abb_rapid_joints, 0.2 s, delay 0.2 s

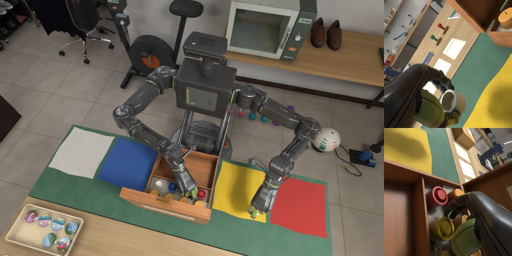R joints 93 18 -88 90 72 -57 18, 534 64 824, 17 -5 -98, 54 84 5, 52, tips 15 13 124, 24 80 125, 7 80 125, -10 41 64, -22 40 57. L joints 94 72 -80 101 78 -61 9, 539 368 880, 17 12 -98, -93 34 -12, 36, tips 15 -20 124, 24 -70 125, 6 -72 125, -10 -43 56, -22 -42 51. Torso joints 223. Base. Camera 844 170 1864, -52 -15 -84, -29 96 1
T_ROB_R: MoveAbsJ [93.5,17.5,-88.4,89.8,72.3,-56.9,18.1], vmax, fine, tool0;
T_ROB_R: g_MoveTo 52.2;
T_ROB_R: Set_thumb [14.6,13.2,124.2];
T_ROB_R: Set_index [24.2,80.4,125.4];
T_ROB_R: Set_middle [6.5,80.4,125.2];
T_ROB_R: Set_ring [-9.8,41.1,64.4];
T_ROB_R: Set_little [-21.8,39.7,57.1];
T_ROB_L: MoveAbsJ [93.9,72.4,-79.8,101.2,77.7,-61.3,8.6], vmax, fine, tool0;
T_ROB_L: g_MoveTo 36.2;
T_ROB_L: Set_thumb [15.3,-19.7,124.4];
T_ROB_L: Set_index [24.1,-69.6,125.2];
T_ROB_L: Set_middle [6.5,-72.2,125.0];
T_ROB_L: Set_ring [-10.1,-42.7,55.7];
T_ROB_L: Set_little [-21.9,-41.9,50.8];
Set_torso [222.9];
Set_base [0.0,0.0,0.0];

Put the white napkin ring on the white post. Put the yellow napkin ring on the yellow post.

T_ROB_R: MoveAbsJ [95.9,17.7,-86.5,89.6,75.0,-59.7,17.4], vmax, fine, tool0;
T_ROB_R: Set_thumb [14.7,13.3,124.2];
T_ROB_R: Set_index [24.2,80.3,125.4];
T_ROB_R: Set_middle [6.5,80.4,125.1];
T_ROB_R: Set_ring [-9.8,40.1,65.7];
T_ROB_R: Set_little [-21.8,39.8,58.8];
T_ROB_L: g_MoveTo 21.5;
T_ROB_L: Set_thumb [16.2,-34.2,121.5];
T_ROB_L: Set_index [23.0,-64.7,124.2];
T_ROB_L: Set_middle [6.2,-65.0,123.1];
T_ROB_L: Set_ring [-10.2,-42.6,55.7];
T_ROB_L: Set_little [-21.6,-41.9,50.8];
Set_base [0.0,0.1,0.0];
